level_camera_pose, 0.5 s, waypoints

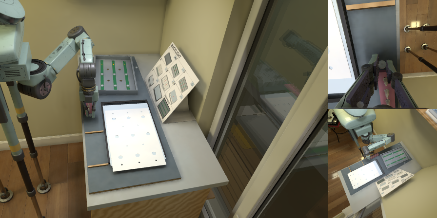R -255 866 978, 0 100 -1, -98 0 -18, 13. Base. Camera 913, 8 63 77, 99 -13 0
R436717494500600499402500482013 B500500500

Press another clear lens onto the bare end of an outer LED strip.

R434709521500600500402500482007
